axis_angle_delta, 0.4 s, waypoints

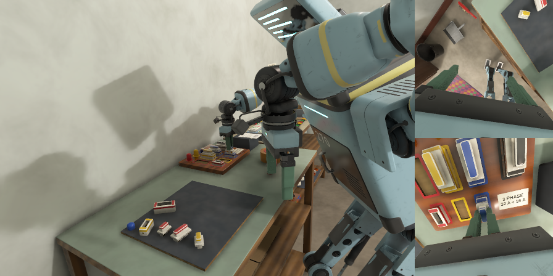R 386 -511 74, 0 0 -100, -57 -82 0, 14. L 345 259 267, 0 0 -100, 0 -100 0, 110. Base. Camera 488 774 539, 1 -95 -30, -100 2 -9

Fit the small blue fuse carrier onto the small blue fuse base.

right position: 0.0 0.0 -1.0; gripper: 0.0
base: 0.0 0.0 0.0
